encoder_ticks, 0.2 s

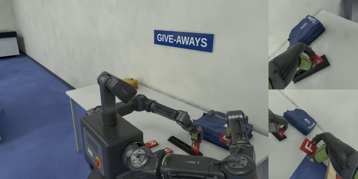R joints 120 63 -108 104 92 -53 28, 530 -251 230, 8 14 -99, 94 30 12, 45, tips 15 19 124, 24 78 125, 6 78 125, -10 43 56, -22 41 51. L joints 89 12 -94 88 51 -78 83, 559 -23 78, 3 0 -100, -100 -3 -3, 6, tips 15 -37 123, 23 -58 124, 5 -59 124, -10 -43 56, -22 -41 51. Torso joints 344. Base. Camera -341 -766 828, 51 79 -34, 83 -55 -3
3417,2766,815,3236,3094,1448,2362,45,15,19,124,24,78,125,6,78,125,-10,43,56,-22,41,51,3062,2190,973,3049,2625,1158,2993,6,15,-37,123,23,-58,124,5,-59,124,-10,-43,56,-22,-41,51,344,0,0,2048

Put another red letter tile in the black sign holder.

3417,2766,815,3236,3094,1448,2362,30,17,40,119,23,68,124,6,67,123,-11,42,57,-22,41,50,3059,2193,977,3051,2624,1166,2995,0,17,-59,114,21,-44,118,5,-49,120,-10,-43,56,-21,-41,52,344,0,0,2048
